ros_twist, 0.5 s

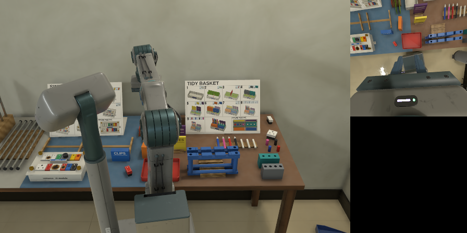R 400 1 439, 26 -4 -97, -14 -99 0, 32. Base. Camera -701 20 1064, 84 -9 -54, -12 -99 -2

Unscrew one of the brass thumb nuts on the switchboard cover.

twist: {linear: {x: 0.001, y: 0.001, z: -0.105}, angular: {x: 0.00, y: 0.00, z: 0.00}}
gripper: {position: 0.032}
cmd_vel: {linear: {x: 0.000, y: 0.000}, angular: {z: 0.000}}
